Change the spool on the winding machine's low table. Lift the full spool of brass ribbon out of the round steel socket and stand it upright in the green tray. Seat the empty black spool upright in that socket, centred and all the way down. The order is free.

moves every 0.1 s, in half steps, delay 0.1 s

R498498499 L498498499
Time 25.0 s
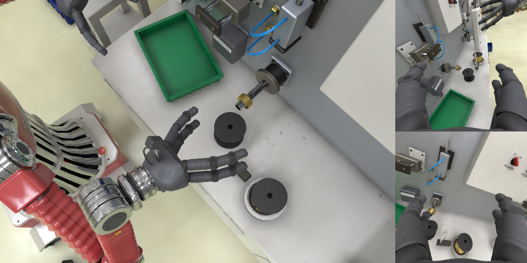C573 R502657294580522556560461430126t518426647i518574647m482574647r482426647e443719232 L445669370584527454447526419126t518574647i518426647m482426647r482574647e367712447

R499504494502502501500t500504500i500496500m500496500r500504500
R499514489502508504500t500505500i500495500m500495500r500505500
R501526483504514508500 L498496499
R501540476506518512500t500504500i500496500m500496500r500504500
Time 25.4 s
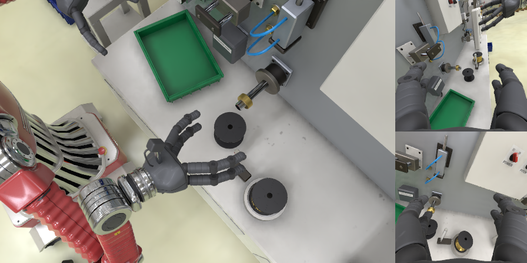C573 R503661292582524552557464426122t518431647i518569647m482569647r482431647e441722233 L445669370584527454447526419126t518574647i518426647m482426647r482574647e367712447

R503552467509522515500i500496500m500496500r500504500
R505560464511526516500t500501500i500499500m500499500r500501500
R505564464509528517500t500508502i500487503m500487503r500513503
R507566462508528519500t500500499i500500499m500500499r500500499
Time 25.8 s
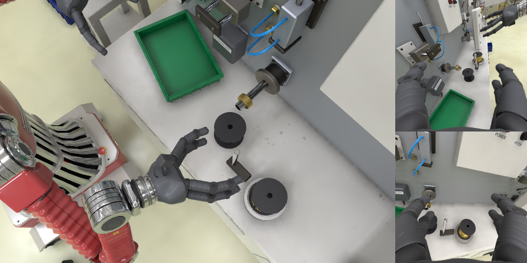C573 R504674284587531538546476414113t518435647i518564648m482564648r482436648e435731235 L445669370584527454447526419126t518574647i518426647m482426647r482574647e367712447

R510568465509528517500t500502501i500496501m500496501r500504501
R511572466509528517500t500510501i500485501m500485501r500515501
R515576468509528517500t500499500i500504499m500504499r500496499
R518578471509528517500t500496498
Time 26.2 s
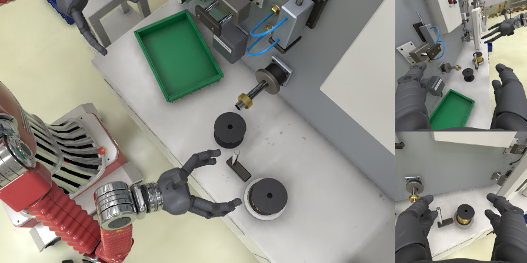C573 R507691276589541522529488405096t518442648i518554649m482554649r482446649e427740238 L445669370584527454447526419126t518574647i518426647m482426647r482574647e367712447

R522584474508528519500t500493498
R528586481508526519500e473526515
R532584495509524515500e478524518
R539586508507520513500e484524523
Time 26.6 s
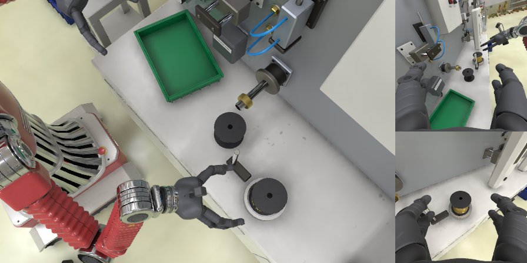C573 R513711272585552507510497401114t518435647i518565647m482565647r482435647e421746242 L445669370584527454447526419126t518574647i518426647m482426647r482574647e367712447

R543578513505516509500
R540560514504510505500
R534546511
R526528505
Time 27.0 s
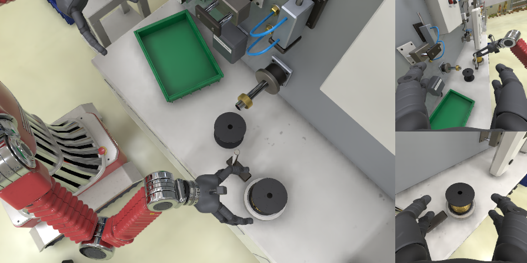C573 R523726275583556502502500400114t518435646i518565647m482565647r482435647e420750248 L445669370584527454447526419126t518574647i518426647m482426647r482574647e367712447

R514512501500500500500
R504502501
hold
hold
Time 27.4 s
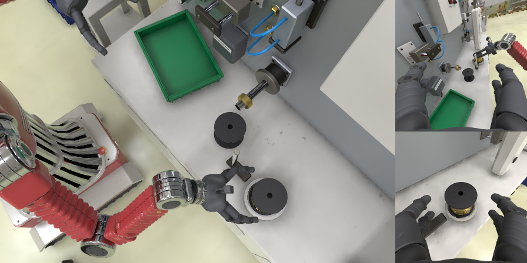C573 R525728275583556502502500400114t518435646i518565647m482565647r482435647e421750248 L445669370584527454447526419126t518574647i518426647m482426647r482574647e367712447

hold
hold
R497494498
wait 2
R501498498
R511508499500498500500
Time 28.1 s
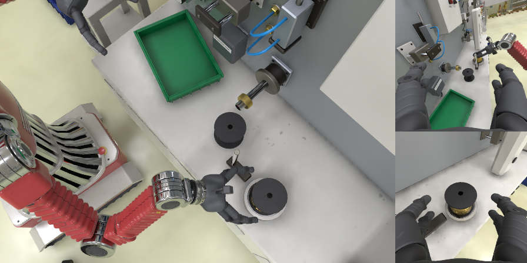C573 R524728275583556502502500400114t518435646i518565647m482565647r482435647e421750248 L445669370584527454447526419126t518574647i518426647m482426647r482574647e367712447

R522520497500494500500
R535536497500490500500e496498492
R547546498501488498500
R550548501
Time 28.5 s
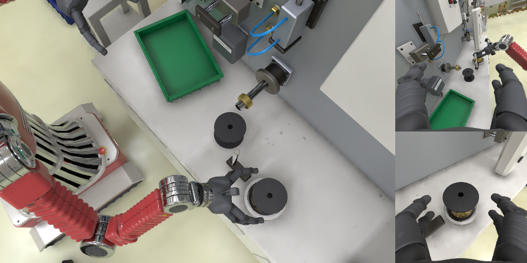C573 R531734275582556507508500400114t518435646i518565647m482565647r482435647e421749247 L445669370584527454447526419126t518574647i518426647m482426647r482574647e367712447

R546544503498496499500
R536534503
R524524501500500500500
R514512501
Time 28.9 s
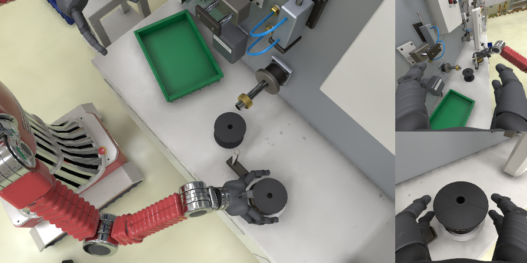C573 R540744275582556509511499401114t518435646i518565647m482565647r482435647e423750250 L445669370584527454447526419126t518574647i518426647m482426647r482574647e367712447

R506504499
hold
hold
hold
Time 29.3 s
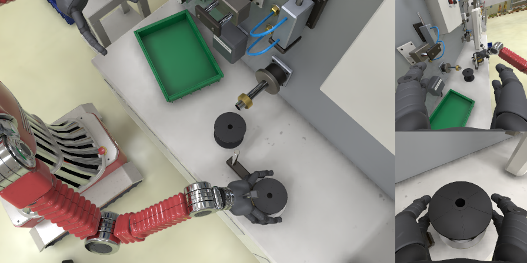C573 R542745275582556509511500401114t518435646i518565647m482565647r482435647e423750250 L445669370584527454447526419126t518574647i518426647m482426647r482574647e367712447

Rt500507500i500497500m500497500r500503500
Rt500508500i500496500m500496500r500504500
Rt500506500i500496500m500496500r500504500
Rt500501500i500496500m500496500r500504500
Ri500496500m500496500r500504500
Rt500501500i500496500m500496500r500504500
Rt500502500i500496500m500496500r500504500
Rt500503500i500496500m500496500r500504500
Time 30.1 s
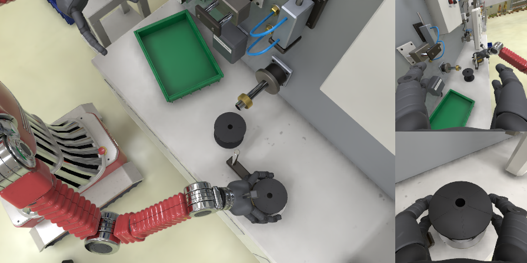C573 R542745275582556509511500401097t518443647i518556647m482556647r482444647e423750250 L445669370584527454447526419126t518574647i518426647m482426647r482574647e367712447

R500496500t500503500i500495500m500495500r500505500
Rt500503500i500495500m500495500r500505500
Rt500498500i500495500m500495500r500505500
Ri500495500m500495500r500505500
Ri500501500m500495500r500505500
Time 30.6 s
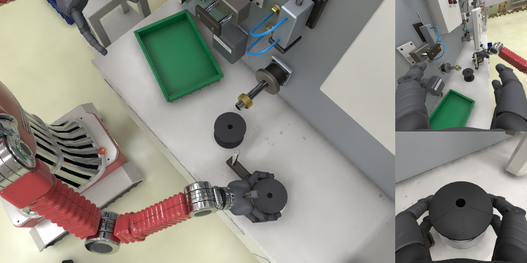C573 R542745276582556509511500401091t518445646i518552647m482551647r482449647e423750251 L445669370584527454447526419126t518574647i518426647m482426647r482574647e367712447

Ri500501500m500495500r500505500
Rm500495500r500499500
Rt500508500i500493500m500494500r500506500
Rt500519500i500479499m500481498r500520498
Rt500527499i500466496m500467495r500534495
Rt500527498i500463494m500462492r500537493
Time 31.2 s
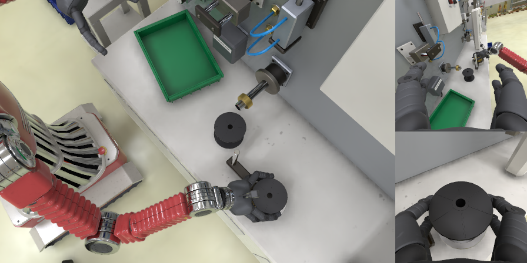C573 R542745276582556509511500401086t518447646i518549646m482547646r482453646e423750251 L445669370584527454447526419126t518574647i518426647m482426647r482574647e367712447

hold
Ri500465495m500461492r500536493
Rt500523499m500463493
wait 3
R497492500
hold
hold
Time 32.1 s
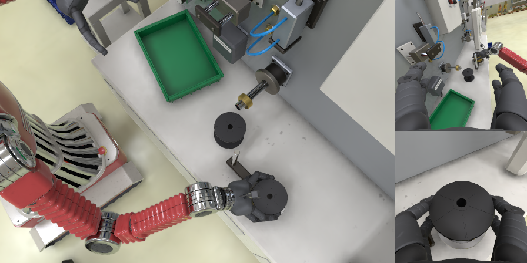C573 R542745276582557509511500401083t518449646i518548646m482547646r482455646e423750251 L445669370584527454447526419126t518574647i518426647m482426647r482574647e367712447

R498480499
R498468499
R498452499
R497448500e517484488
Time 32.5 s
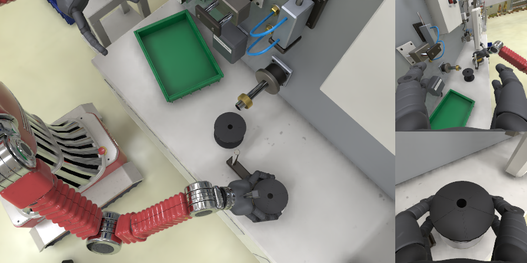C573 R542741276582556509511500401082t518449646i518548646m482548646r482455646e425749250 L445669370584527454447526419126t518574647i518426647m482426647r482574647e367712447

R496450499
R496464499
R496478499
hold
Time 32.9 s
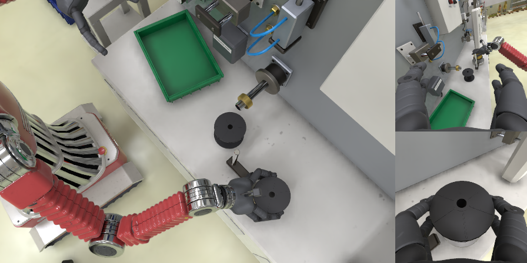C573 R542735276582556509511500401082t518449646i518547646m482548646r482455646e428746249 L445669370584527454447526419126t518574647i518426647m482426647r482574647e367712447

hold
hold
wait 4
R480492500500494500500
R460490502500488500500
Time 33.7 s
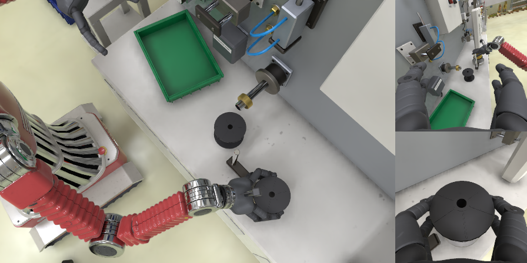C573 R541735276582556509511500401082t518449646i518547646m482548646r482455646e427747248 L445669370584527454447526419126t518574647i518426647m482426647r482574647e367712447

R436488504500482500500
R417488509500476500500
R405490518500472500500
R399492528500470500500e426508468
